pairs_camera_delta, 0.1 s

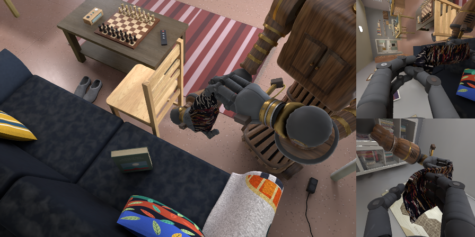R 103 15 788, 42 12 -90, -45 -84 -32, 44, tips 0 -32 145, 23 29 147, 0 29 147, -23 29 147. L 96 -65 626, -62 -34 71, 31 72 62, 0, tips 0 -14 137, 23 -8 142, 0 -26 146, -23 -12 143. Camera 1688, -2 -51 -86

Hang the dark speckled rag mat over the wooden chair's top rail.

R: position x=+0 y=+0 z=+1 grip=-1 thumb thumb_x=+0 thumb_y=+1 thumb_z=+0 index index_x=+0 index_y=+1 index_z=+0 middle middle_x=+0 middle_y=+1 middle_z=+0 ring ring_x=+0 ring_y=+1 ring_z=+0 | L: position x=+0 y=+0 z=+0 thumb thumb_x=+0 thumb_y=-8 thumb_z=-6 index index_x=+0 index_y=-1 index_z=+0 middle middle_x=+0 middle_y=+16 middle_z=-5 ring ring_x=+0 ring_y=+0 ring_z=+0
